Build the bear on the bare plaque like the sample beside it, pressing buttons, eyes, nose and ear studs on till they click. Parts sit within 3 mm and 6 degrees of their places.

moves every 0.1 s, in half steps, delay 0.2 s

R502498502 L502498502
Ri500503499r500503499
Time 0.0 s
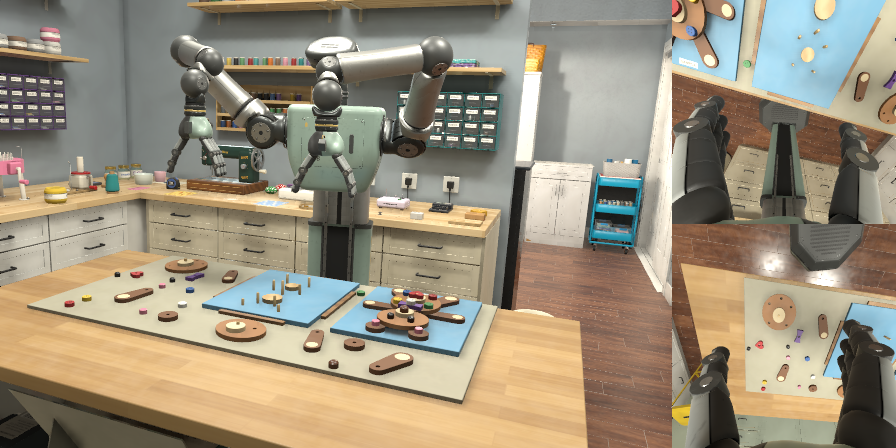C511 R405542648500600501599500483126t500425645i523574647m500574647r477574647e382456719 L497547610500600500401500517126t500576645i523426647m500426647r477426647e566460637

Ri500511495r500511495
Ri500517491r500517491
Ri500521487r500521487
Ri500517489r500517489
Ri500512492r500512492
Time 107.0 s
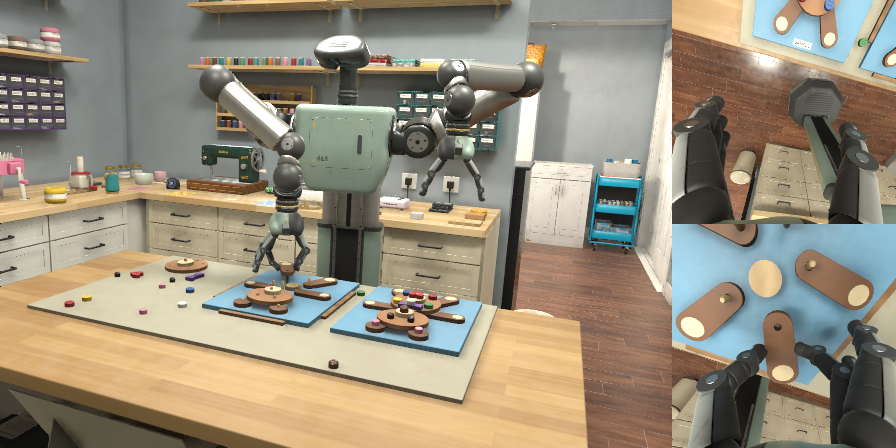C511 R472600611499600502401499487031t500471645i523578645m500519646r477578645e422483643 L580547614500600500402500521126t500576645i523426647m500426647r477426647e635470662

R498508502
R498508502
R498508502
R498508502
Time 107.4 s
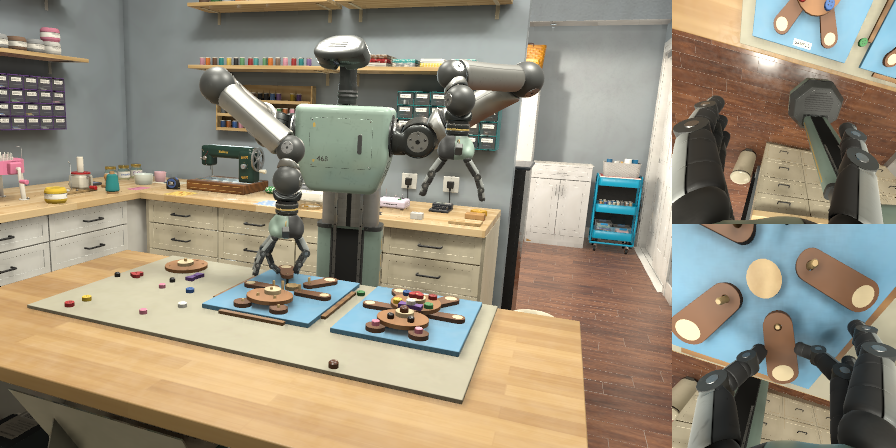C511 R472602611499600501401499487031t500471645i523578645m500519646r477578645e422484643 L580547614500600500402500521126t500576645i523426647m500426647r477426647e635470662

R498508502
R498508502
R498508502
R498508502
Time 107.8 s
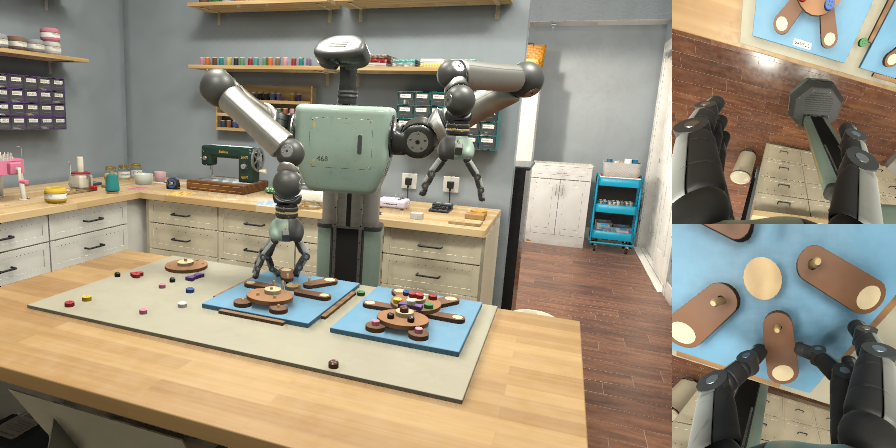C511 R472604611499600502401499487031t500471645i523578645m500519646r477578645e422486642 L580547614500600500402500521126t500576645i523426647m500426647r477426647e635470662

hold
hold
hold
hold
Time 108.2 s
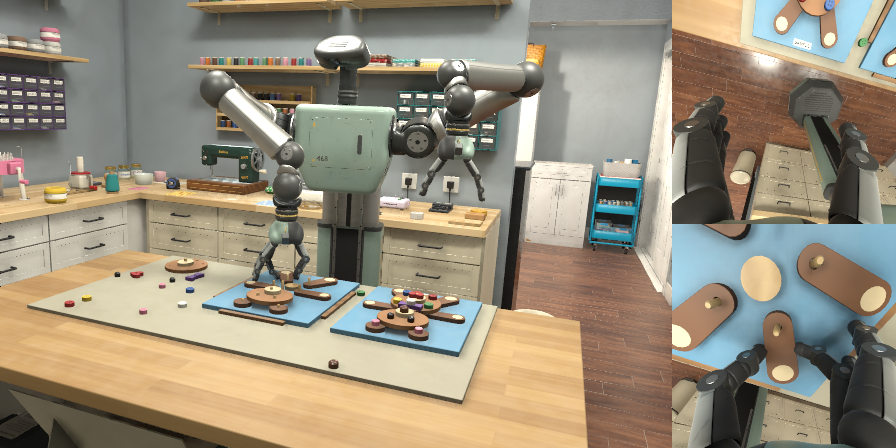C511 R472605611499600501401499487031t500471645i523578645m500519646r477578645e423487642 L580547614500600500402500521126t500576645i523426647m500426647r477426647e635470662

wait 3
R498500502t500509498m500488496
Rt500499500m500499500
R498500502m500501500e493514497
Rt500499500e490518498
hold
R496494501t500499500m500500499
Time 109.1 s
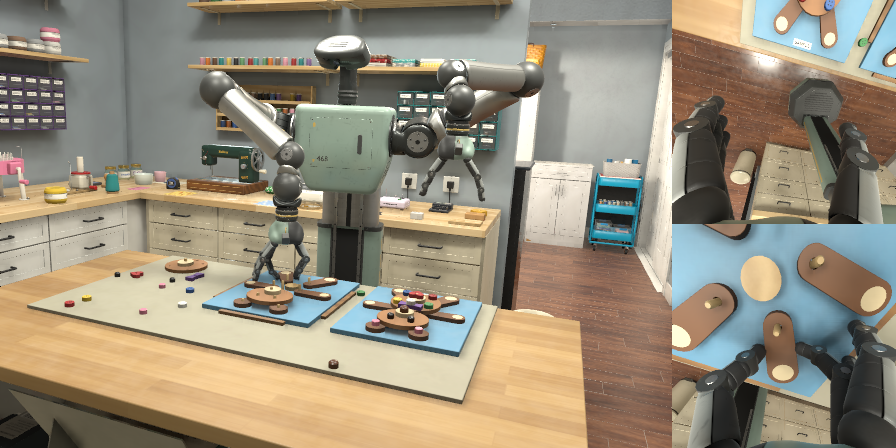C511 R472606611499600502401499487034t500469645i523578645m500521646r477578645e421489641 L580546614500600500402500521126t500576645i523426647m500426647r477426647e635470662

R496484503t500495500i500502499m500505500r500502499
R497474505t500490500i500512494m500514500r500512494
R487470508t500488500i500514492m500516501r500517491
R476472512500502500500t500488500i500514492m500515500
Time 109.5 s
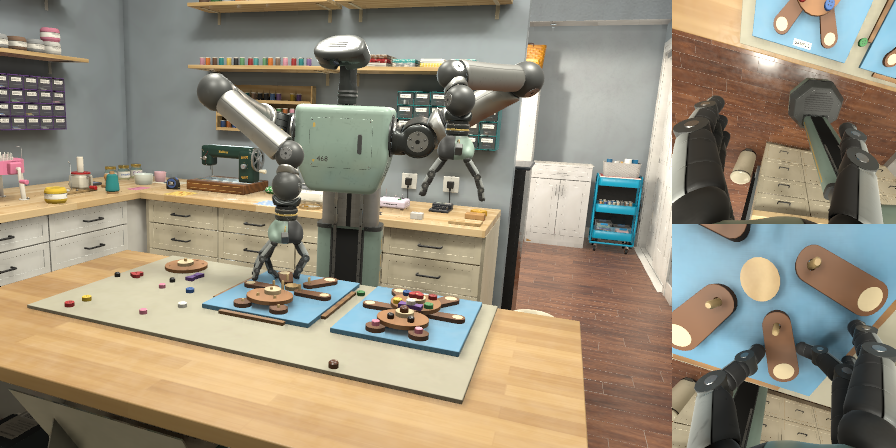C511 R472604611499600501401499487039t500467645i523579645m500523646r477579644e420487642 L580547614500600500402500521126t500576645i523426647m500426647r477426647e635470662

R462472518500504500500t500488500i500513491m500513500r500512491
R451474524500506500500t500488500i500511492m500512500
R440482528500510500500t500488500i500508493m500512500r500506495
R430490531500514500500t500487500i500505496m500512500r500505496
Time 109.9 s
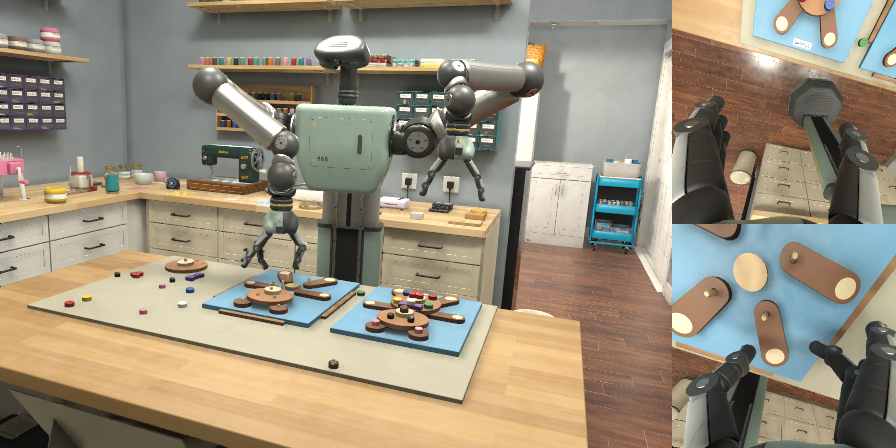C511 R467598613499600501401499488066t500456645i523594636m500539647r477595636e416484646 L580547614499600500402499521126t500576645i523426647m500426647r477426647e635470662

R426494534500514500500t500487500m500512500
R426496534500516500500t500487500m500512500e428520548
R424498534500518500500t500487500m500512500r500501499
R426500534500518500500t500489500m500512500e430528556
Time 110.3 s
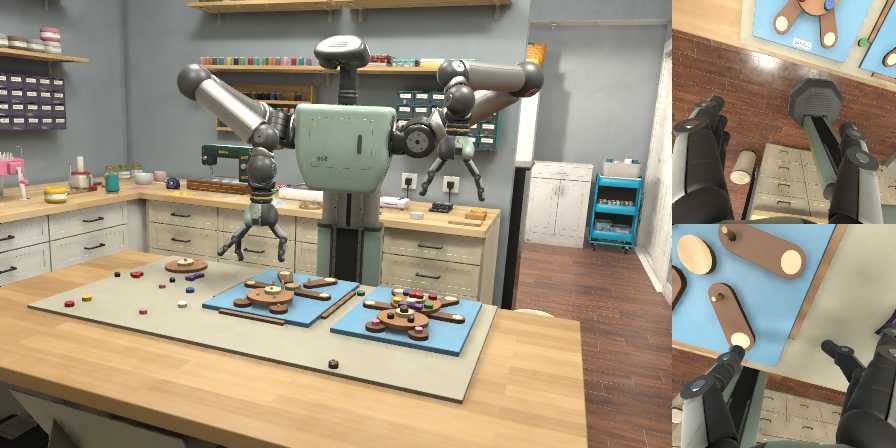C511 R451595620499600501400499499098t500440645i523603629m500555647r477602630e398484658 L580547614499600500402499521126t500576645i523426647m500426647r477426647e635470662

R426498534498516500500t500490500m500511500e434532559
R426500534500518500500
R426500534500518500500
R426498534500518500500t500500499m500501500
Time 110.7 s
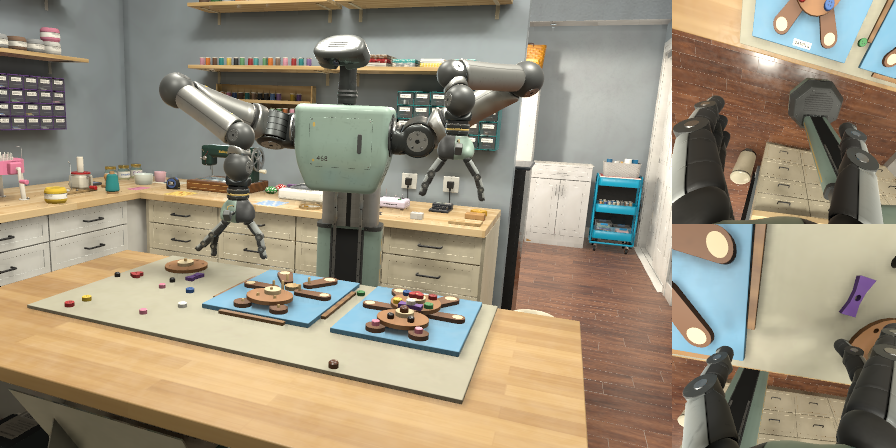C511 R436595626500600501401500511123t500428646i523603629m500568647r477602630e386489668 L580546614500600500402500521126t500576645i523426647m500426647r477426647e635470662

R428498531498518500500
R430500531498516500500t500501500
R432500531500514500500
R436500530500514502500e480512554
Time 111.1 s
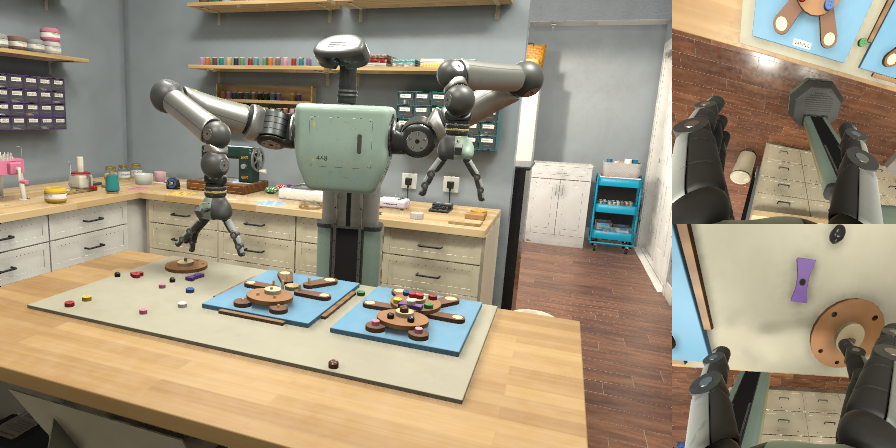C511 R420595633500600500403500524126t500426645i523603629m500572647r477602630e376493683 L580547614500600500402500521126t500576645i523426647m500426647r477426647e635470662

R445502525500512502500t500501500e485510545
R455502521500508500500e488510538
R462506518500506500500e489512532
R470508515500506502500e491514522
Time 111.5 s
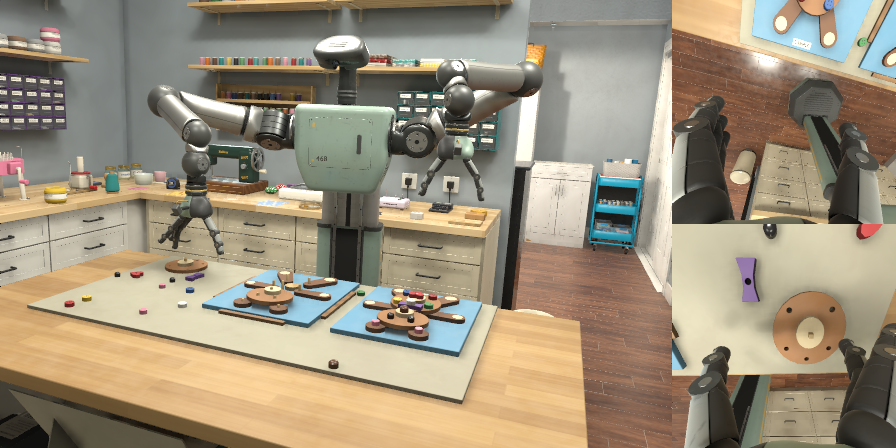C511 R405596639500600500406500535126t500426645i523603629m500572647r477601630e369497699 L579546614500600500402500521126t500576645i523426647m500426647r477426647e635470662

R479510511500504502500e494516513
R487510506e494514511
R492506503
R498502502
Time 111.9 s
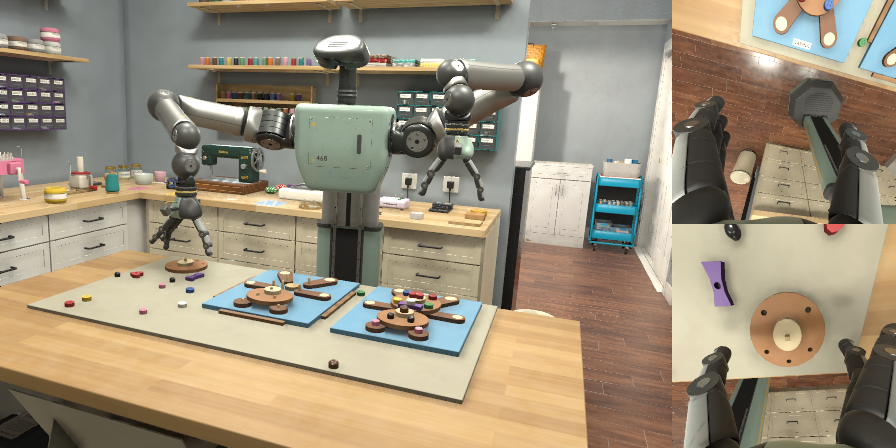C511 R399598642500600500407500538126t500427645i523603629m500572647r477601630e368500702 L579546614500600500402500521126t500576645i523426647m500426647r477426647e635470662

hold
hold
hold
hold
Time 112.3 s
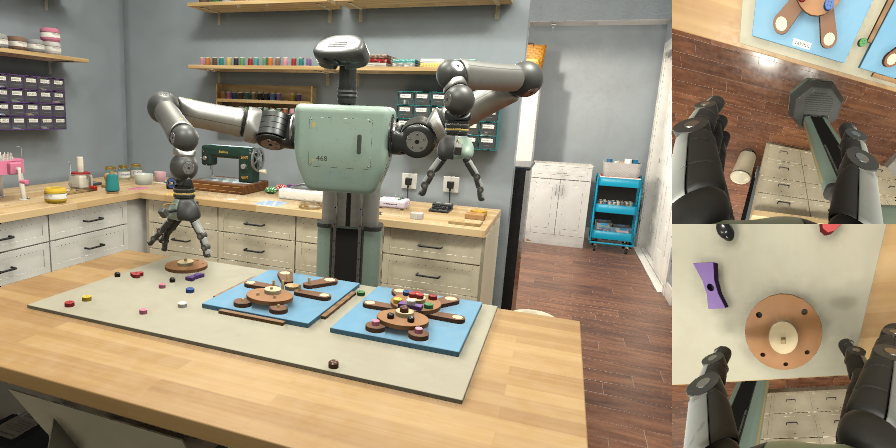C511 R398599642500600500408500538126t500427645i523603629m500572647r477601630e368501703 L579546614500600500402500521126t500576645i523426647m500426647r477426647e635470662

hold
R502498502
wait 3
R503506506500502500500
R505514509
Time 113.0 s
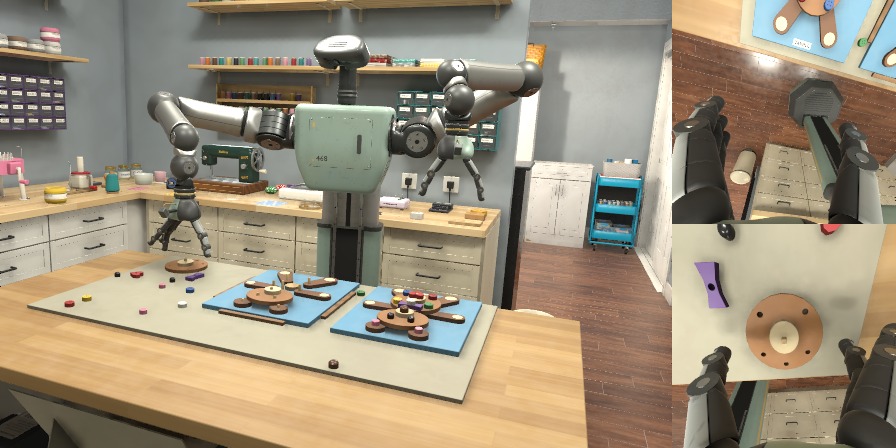C511 R398599642500600500407500538126t500427645i523603629m500572647r477601630e368501703 L579546614500600500402500521126t500576645i523426647m500426647r477426647e635470662

R505526507
R503534504e495524497
R500534502e495528497
R500528502e499520492
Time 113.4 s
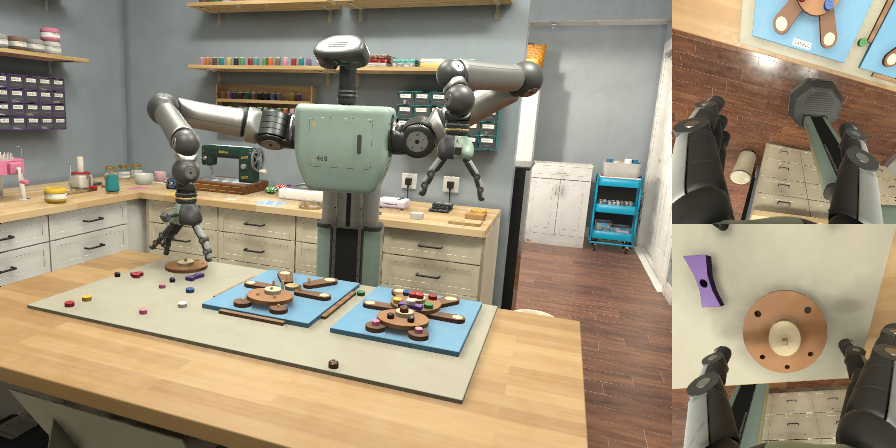C511 R399603643500600500408500539126t500427645i523603629m500572647r477601630e368502702 L580546614500600500402500521126t500576645i523426647m500426647r477426647e635470662

R500520500e497512496
R500512502e499510496
R500504502e500506498
hold
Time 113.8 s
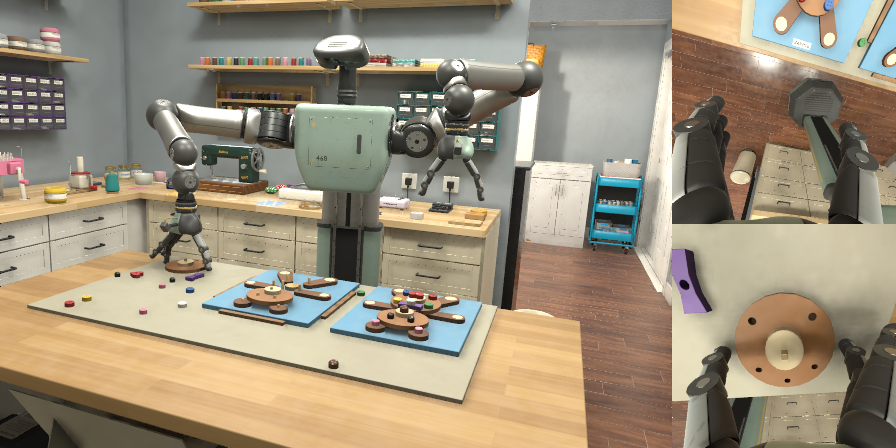C511 R399609643500600500408500539126t500427645i523603629m500572647r477601630e367507701 L579546614500600500402500521126t500576645i523426647m500426647r477426647e635470662

hold
hold
Rt500501500m500498500
Rt500505500m500495500
hold
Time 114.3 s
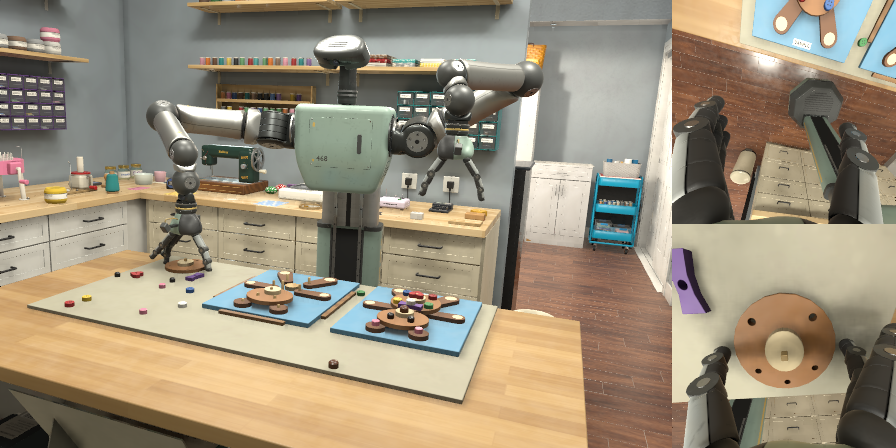C511 R399609643500600500408500539125t500428645i523603629m500571646r477601630e367507701 L580546614500600500402500521126t500576645i523426647m500426647r477426647e635470662

Rt500505500m500494500
Rt500504500m500494501
Rt500504500m500493501
Rt500504500m500493501
Rt500504500m500493501
Rm500493501
Rt500504501m500493501
Rm500493501
Rt500504501m500492501
Rt500505502m500489503r500501499
Rt500515503i500497503m500474503r500498502
Rt500525503i500494505m500459501r500495504
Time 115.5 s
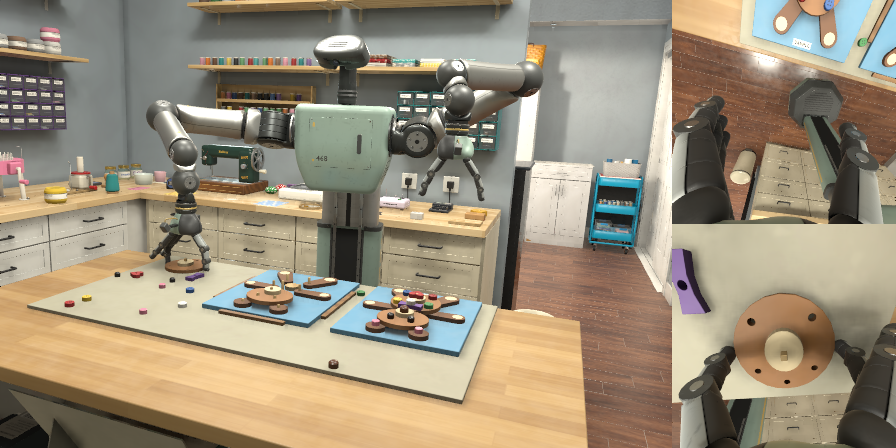C511 R399609643500600500408500539113t500434645i523602629m500565646r477601631e367507701 L579546614500600500402500521126t500576645i523426647m500426647r477426647e635470662

R502502502t500527503i500492506m500456500r500493506
Rt500527502i500494505m500456499r500493506
R502500502i500494505r500494505
R502496502i500493505r500494504
R501480504i500494504
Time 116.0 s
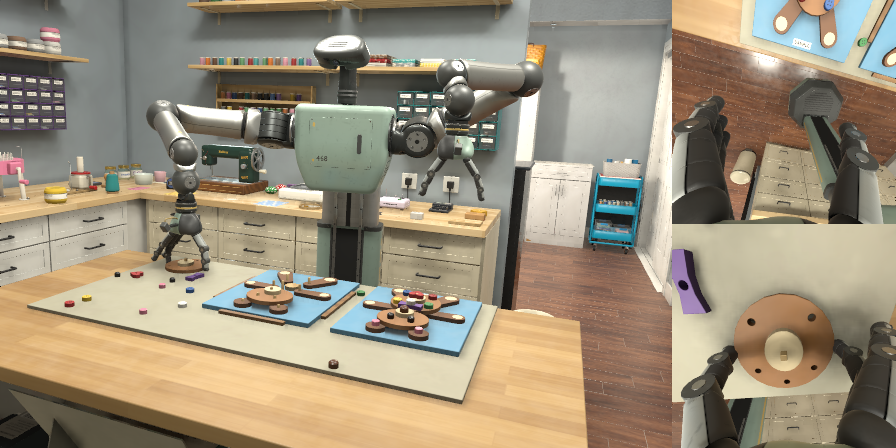C511 R399609643500600500408500539110t500436646i523595635m500563646r477594636e367507701 L580546614500600500402500521126t500576645i523426647m500426647r477426647e635470662

R502458502
R515438494500506500500i500496502r500496502
R530426483500516500500i500496503r500495503
R554440469500538500500i500495503r500495503
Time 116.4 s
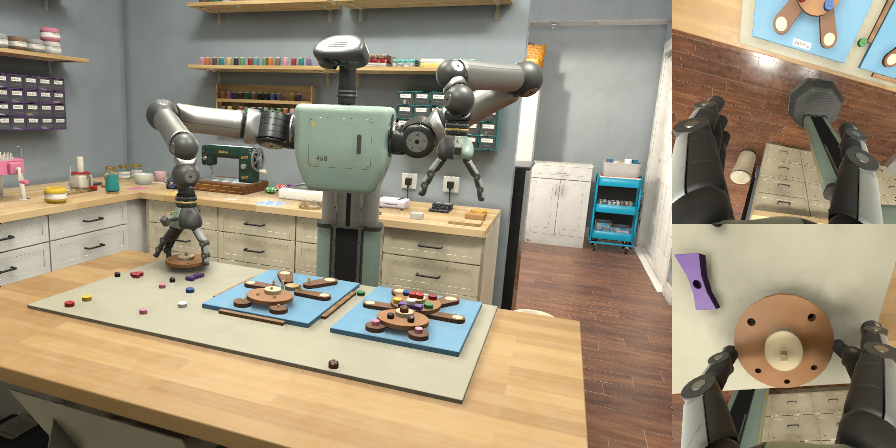C511 R400601642500600500409500540110t500436646i523588640m500563646r477588640e367505702 L579546614500600500402500521126t500576645i523426647m500426647r477426647e635470662

R570462457500560500500r500495503e525466425
R574480454502572498500i500501499e532468418
R570490455500574498500i500500499r500498501e534476422
R563498462500574500500i500499500e536472430
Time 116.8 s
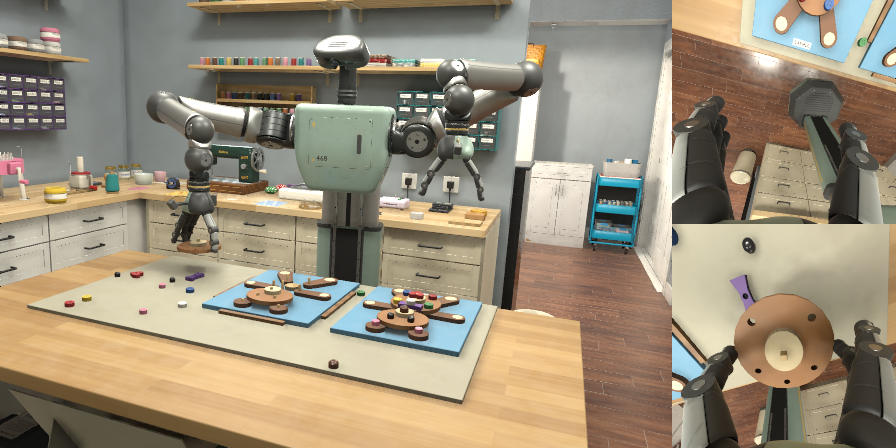C511 R412592635500600500427500568109t500436645i523583643m500563646r477583643e370500693 L579546614500600500402500521126t500576645i523426647m500426647r477426647e635470662

R561498464500574498500i500497502e537476436
R557498465500574498500i500495502r500499500e539490437
R556498467500574500500e535500442
R556498467500574500500i500498500r500499500e538500444
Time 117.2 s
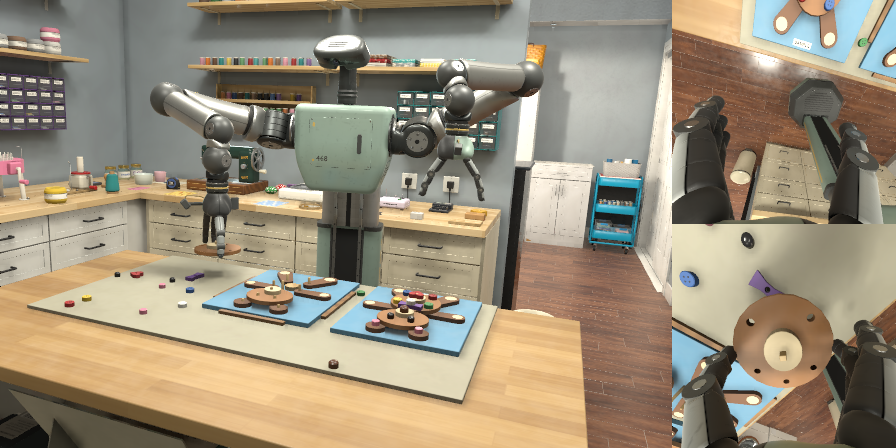C511 R427592625500600500480500598109t500435646i523582644m500562647r477582644e380494675 L580546614500600500402500521126t500576645i523426647m500426647r477426647e635470662

R553498465500574498500i500498501r500497501e540498447
R554498467500574498500e543488451
R554498467500572498500e545490452
R552498468500572500500e544498455
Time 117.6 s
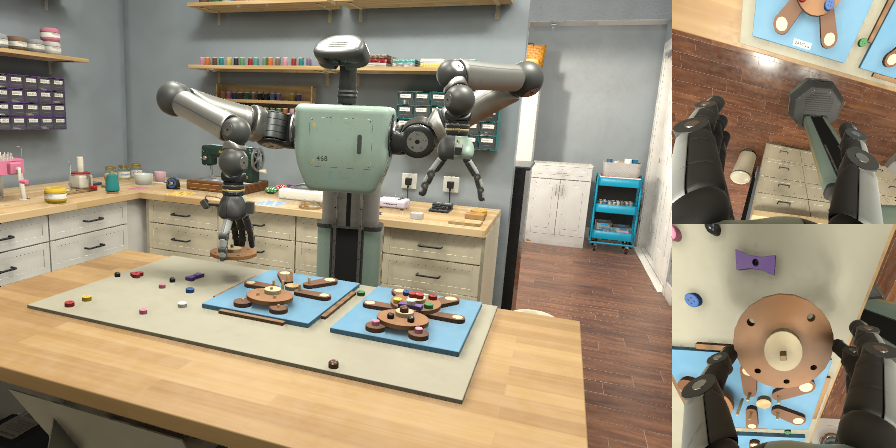C511 R438592618500600500529500596109t500435646i523579645m500562647r477579644e386494666 L580546614500600500402500521126t500576645i523426647m500426647r477426647e635470662

R552498468500574500500
R554498467500574498500e548500458
R556498467500572498500e554492459
R555496465500572500500e554500459
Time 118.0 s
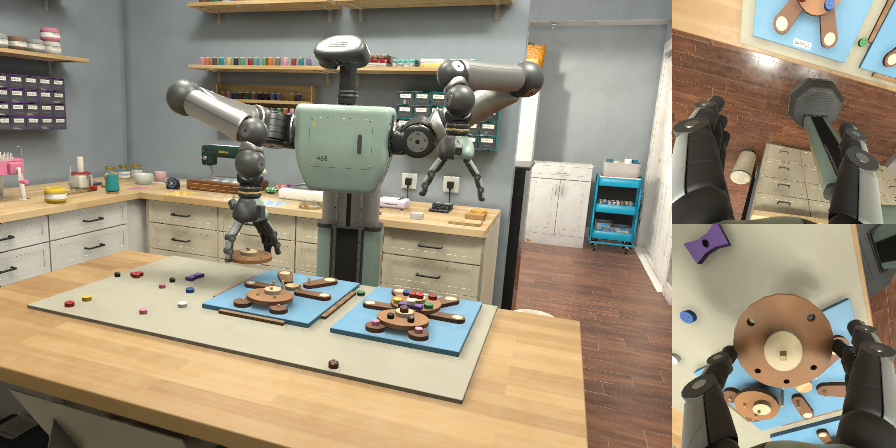C511 R450592610500600500576500565109t500435646i523578645m500562647r477578645e396493656 L580547614500600500402500521126t500576645i523426647m500426647r477426647e635470662

R557498463500572500500e554512459
R563500462500574498500e560516458
R565500462500572498500e569504461
R563502460498566500500e571502465
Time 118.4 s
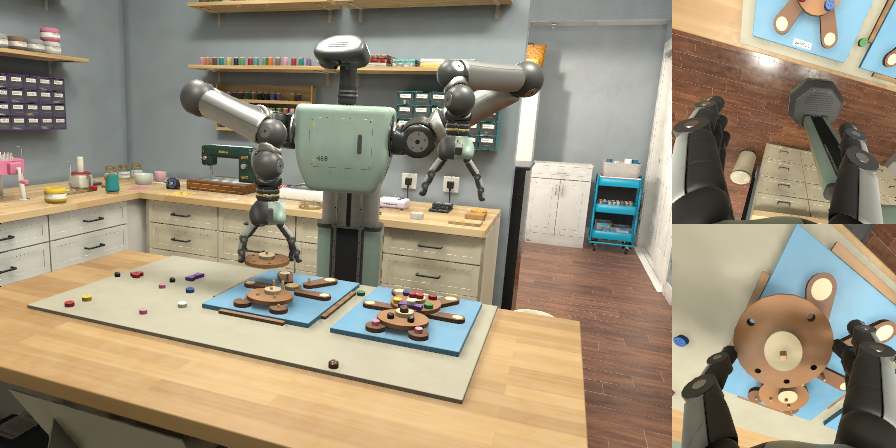C511 R463592602500600500599500517109t500435646i523577645m500562647r477578645e408493647 L580547614500600500402500521126t500576645i523426647m500426647r477426647e635470662

R557506465498556500500e566516467
R541512477500540498500e545522477
R520514487500526498500
R505510495
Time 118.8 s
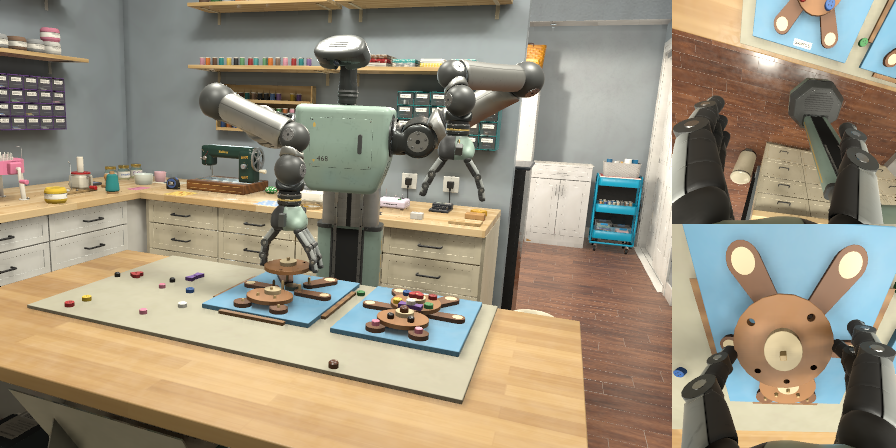C511 R477593593500600500596500470109t500435646i523577645m500562647r477578645e423495639 L580547614500600500402500521126t500576645i523426647m500426647r477426647e635470662

hold
R499498504498500500500
hold
R498498502500500500500
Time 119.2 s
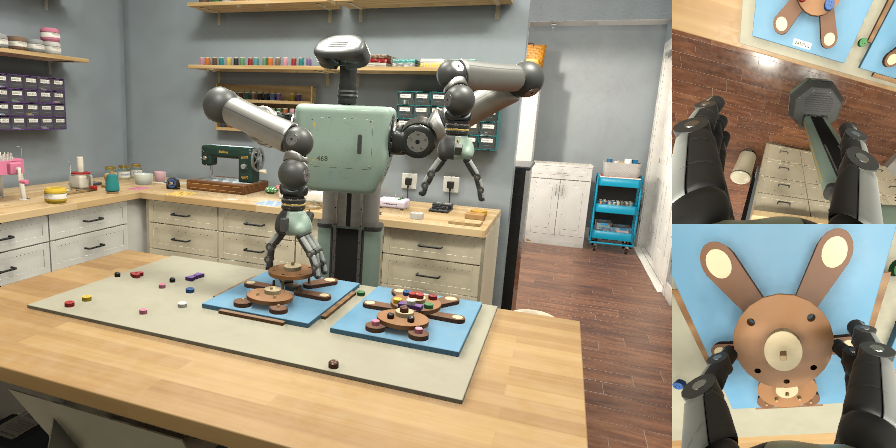C511 R478595592500600500593500463109t500435646i523577645m500562647r477578645e426497637 L580547614500600500402500521126t500576645i523426647m500426647r477426647e635470662

hold
hold
hold
hold
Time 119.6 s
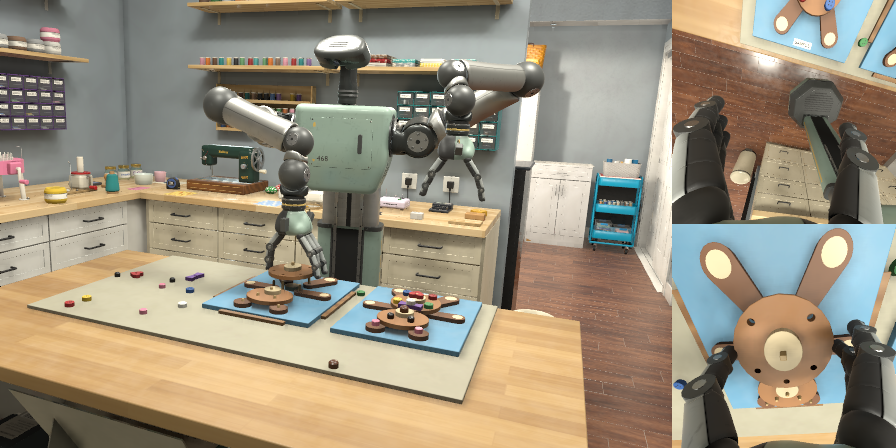C511 R478595592500600500593500463109t500435646i523577645m500562647r477578645e426497638 L580547614500600500402500521126t500576645i523426647m500426647r477426647e635470662

hold
R497496505
hold
R496498503
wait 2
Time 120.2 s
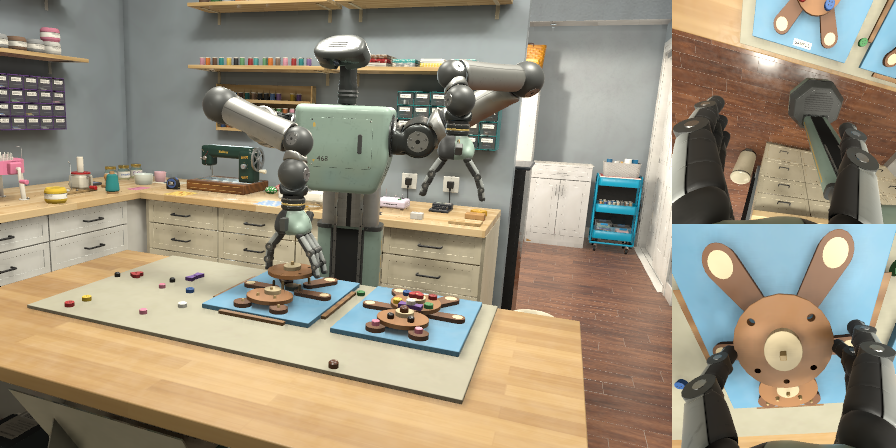C511 R478595592500600500593500463109t500435646i523577645m500562647r477578645e425497638 L580547614500600500402500521126t500576645i523426647m500426647r477426647e635470662

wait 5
R501498504
R501502506500502500500
R501504506
R501504504
R499504504
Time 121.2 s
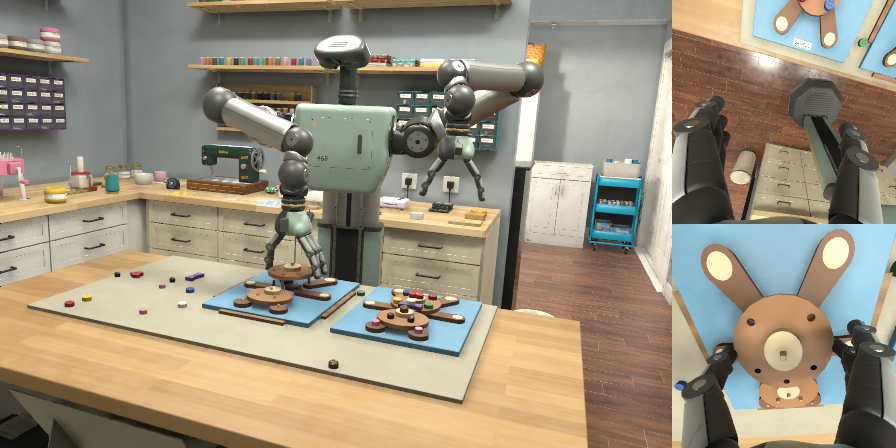C511 R478596592500600500592500462109t500435646i523577645m500562647r477578645e425497638 L580547614500600500402500521126t500576645i523426647m500426647r477426647e635470662

R498506502
R498508502
R498508502
R498508502
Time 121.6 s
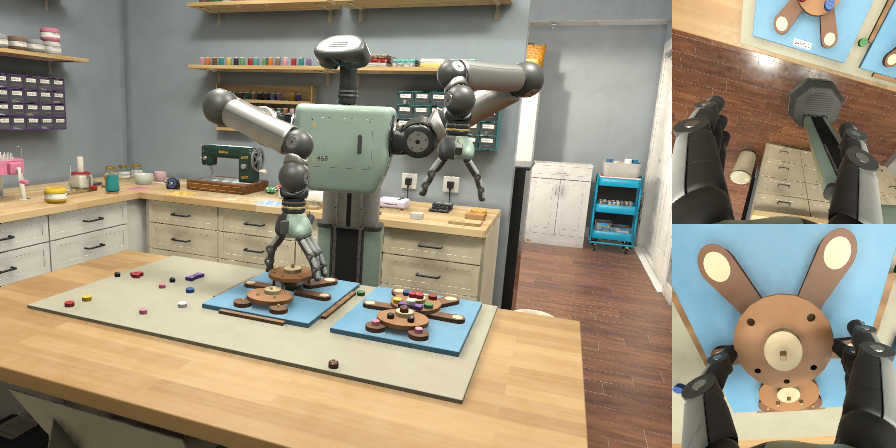C511 R478598593500600500592500462109t500435646i523577645m500562647r477578645e425499637 L580547614500600500402500521126t500576645i523426647m500426647r477426647e635470662

R498508502
R500508502
R500508502
R498508502
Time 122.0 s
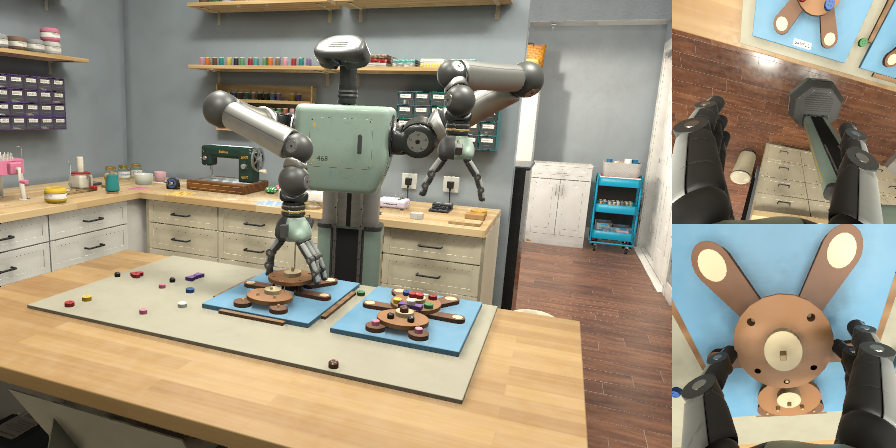C511 R478600592500600500592500462109t500435646i523577645m500562647r477578645e426500637 L580547614500600500402500521126t500576645i523426647m500426647r477426647e635470662

R499508504
R499508504
R498508502
R498506502
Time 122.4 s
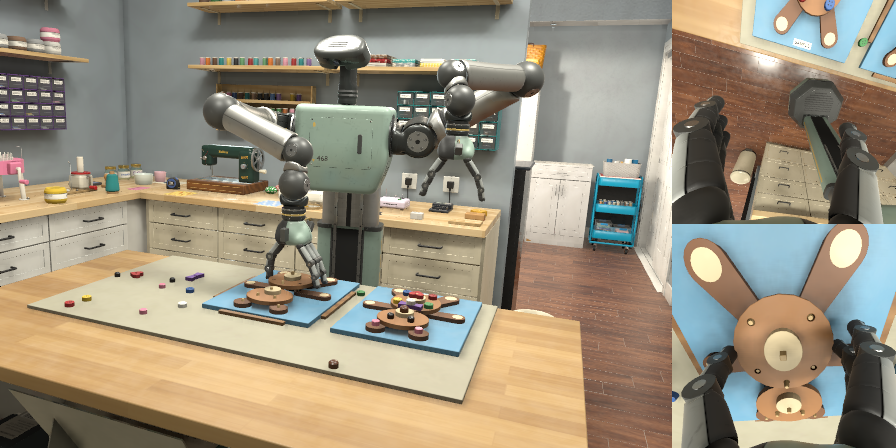C511 R478602593500600500592500462109t500435646i523577645m500562647r477578645e426502637 L580547614500600500402500521126t500576645i523426647m500426647r477426647e635470662

hold
hold
R498498502t500522502m500465501
R498500502t500508501m500487502
Rt500499500m500501500
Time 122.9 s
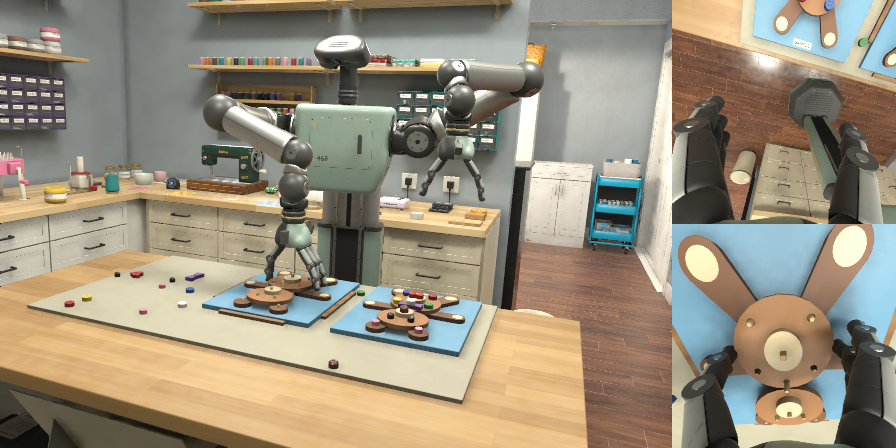C511 R478603592500600500592500462109t500435646i523577645m500562647r477578645e426502636 L580547614500600500402500521126t500576645i523426647m500426647r477426647e635470662

hold
hold
R498494502t500500501m500500501
R499482504t500498501m500502501
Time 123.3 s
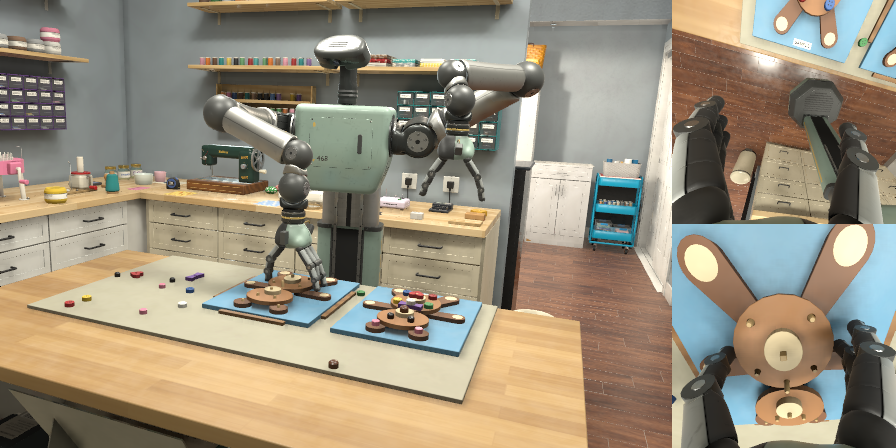C511 R478604592500600500592500462114t500433645i523577645m500564646r477578645e426502636 L580547614500600500402500521126t500576645i523426647m500426647r477426647e635470662

R499470504t500494500i500507496m500506500r500507497
R498462502i500514492r500515491
R498464502t500497500i500514492r500516490
R498476502i500513492m500501500r500515490
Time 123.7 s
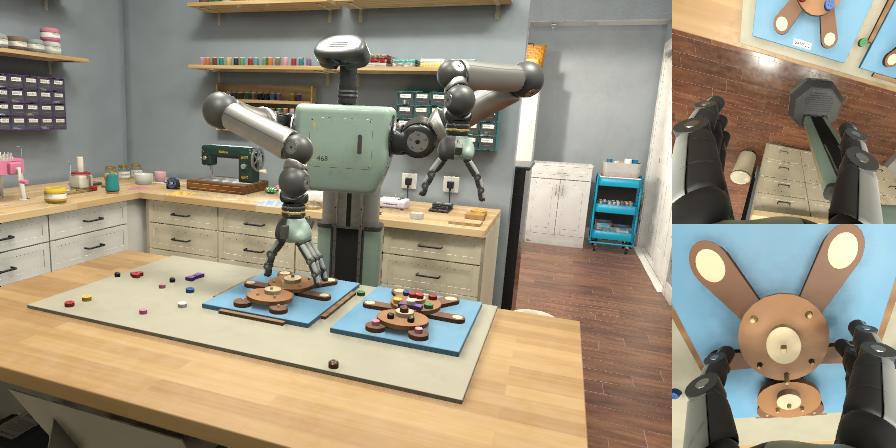C511 R478599593500600500592500462122t500430646i523580644m500568647r477581644e425501637 L580547614500600500402500521126t500576645i523426647m500426647r477426647e635470662

Rt500501500i500511492r500512492
Rt500500499i500510493r500508494
Ri500508494
R497496505m500498500r500502498
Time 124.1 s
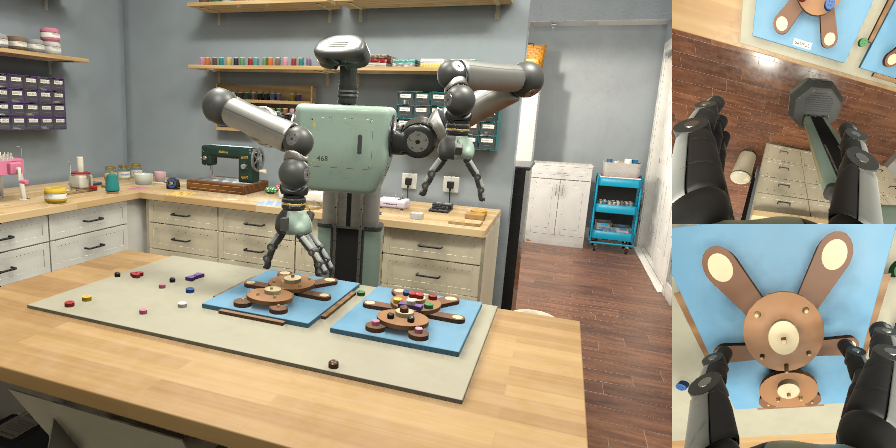C511 R478595593500600500592500462125t500428646i523596634m500571647r477599632e425498638 L580547614500600500402500521126t500576645i523426647m500426647r477426647e635470662

R487486506500496500500t500504500m500495500
R473478508500492500500t500507500m500492500r500501499
R446480515500488500500t500510500m500490500e463478520
R418486521500482500500t500511500m500489500
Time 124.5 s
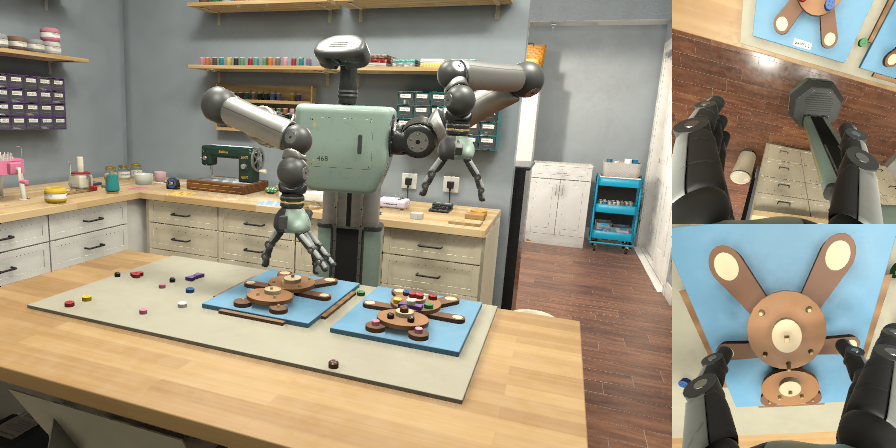C511 R476594593500600500593500464120t500430645i523603629m500567647r477602630e424497638 L580547614500600500402500521126t500576645i523426647m500426647r477426647e635470662

R397492526500476500500t500509500m500489500
R383498530500472500500t500507500m500489500
R379498531500468500500t500506500m500489500
R383498530500464500500t500506500m500488500e430488557
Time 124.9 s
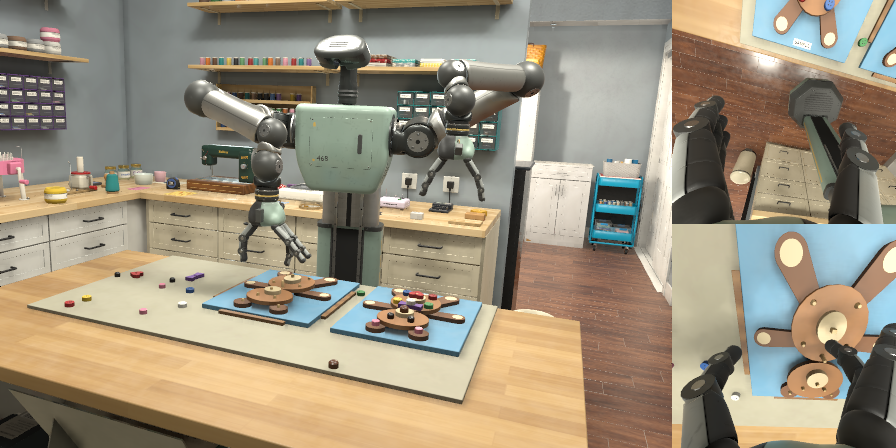C511 R454591598500600500598500481093t500442645i523603629m500553647r477602629e406493648 L580547614499600500402499521126t500576645i523426647m500426647r477426647e635470662

R383500530500462500500t500507500m500488500e438488558
R383498528500462500500t500508500m500488500e443492560
R383498528500462502500t500509500m500489500
R383498528498462502500t500509500m500495500
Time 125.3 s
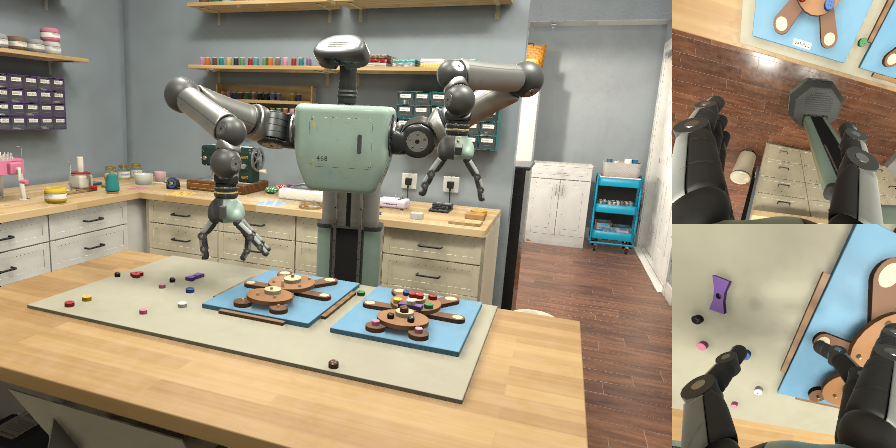C511 R432591603501600500600499506076t500447645i523603629m500541647r477602629e394491658 L580547614499600500402500521126t500576645i523426647m500426647r477426647e635470662

R383500530498464500500t500509500m500495500
R381500531500464500500t500509500m500496500e464500554
R381500529500466502500t500509500e469506549
R387498526498468502500t500510500e471520545
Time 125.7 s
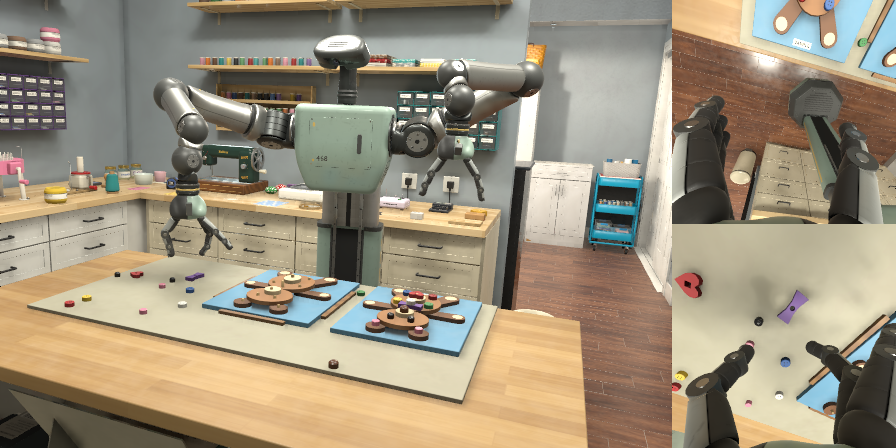C511 R406591609501600500594499533059t500456645i523603629m500533647r477602629e382491672 L580546614500600500402500521126t500576645i523426647m500426647r477426647e635470662

R391508527500472502500t500502499m500495499
R399518526500478502500t500509498i500498502m500484496r500496503
R424532520500486502500t500502500i500500499m500501500r500501500e486530514
R453542511t500504500m500499500r500501500e490536504
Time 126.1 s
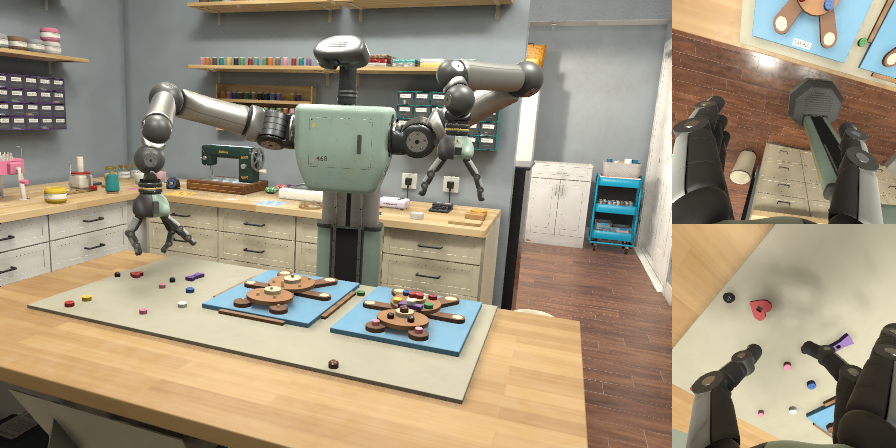C511 R378594616501600500584499555043t500465645i523602630m500526646r477602630e374495685 L579546614500600500402500521126t500576645i523426647m500426647r477426647e635470662

R477544508500498502500m500508502
R494534503i500504496
R502518502i500504496
R502504502498500500500i500504496m500502500r500502498
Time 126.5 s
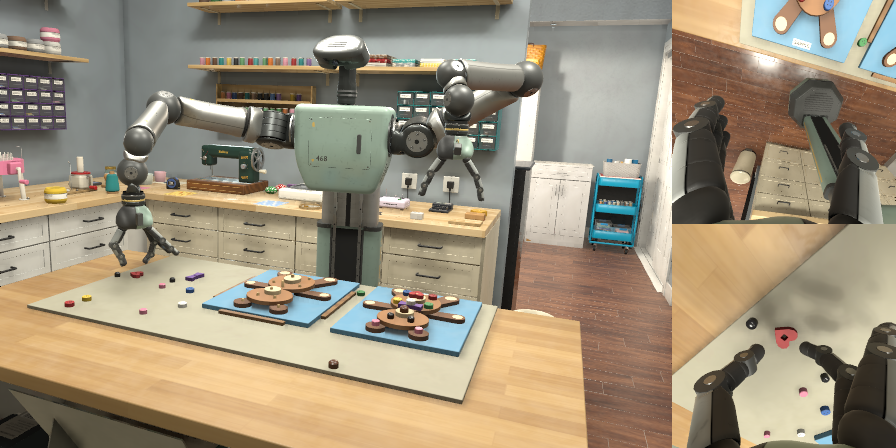C511 R372602617500600501582499557041t500468645i523599632m500527646r477602630e373501685 L579546614500600500402500521126t500576645i523426647m500426647r477426647e635470662

R502498502r500502498
hold
hold
Ri500504496
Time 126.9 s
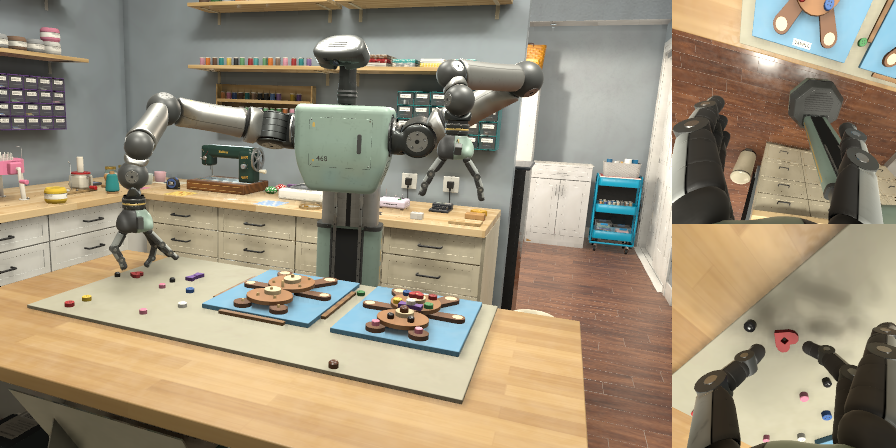C511 R372603617500600500582500558043t500469645i523599633m500529647r477601631e373502685 L579546614500600500402500521126t500576645i523426647m500426647r477426647e635470662

R502498502r500503497
R504498501
Ri500504496
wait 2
Ri500504496
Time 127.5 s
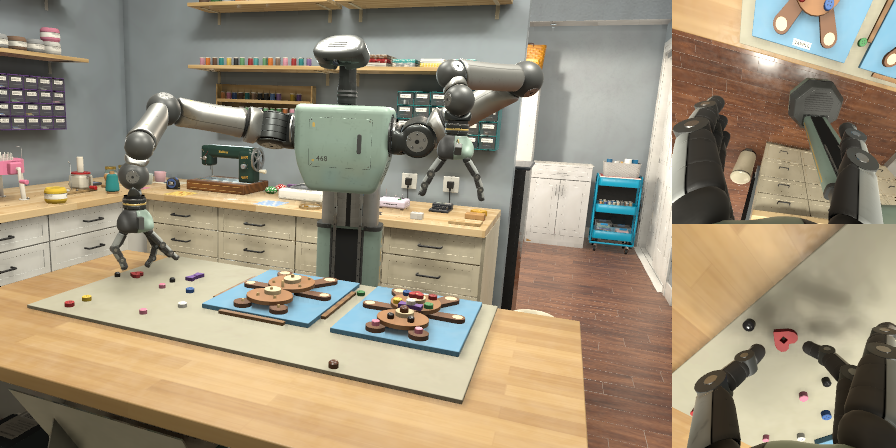C511 R372603617500600500582500557044t500469645i523598633m500530647r477601631e373502685 L579546614500600500402500521126t500576645i523426647m500426647r477426647e635470662

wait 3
Ri500504496
R502500502
R503508506
R501514508
R501516506i500504496
R500516502
R500514502e499516496
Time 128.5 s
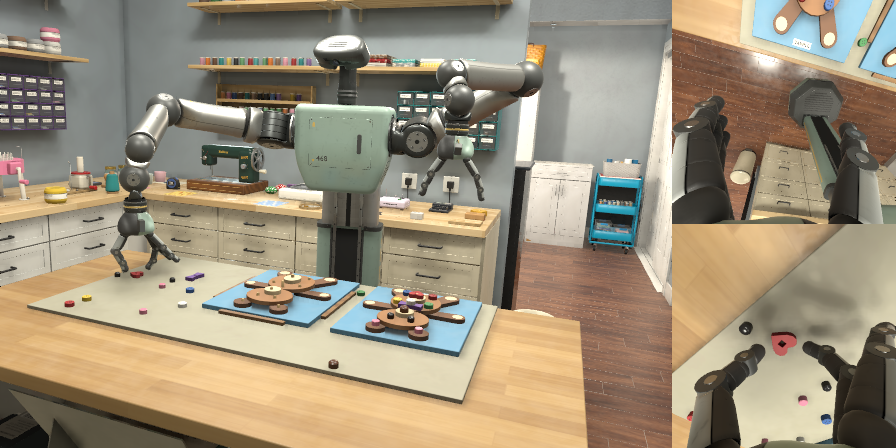C511 R372606618500600500582500557044t500469645i523598633m500530647r477601631e373503685 L579546614500600500402500521126t500576645i523426647m500426647r477426647e635470662

R500510502e499518496
R502506502i500504496e501514494
R502502502e500508498
Re501506496
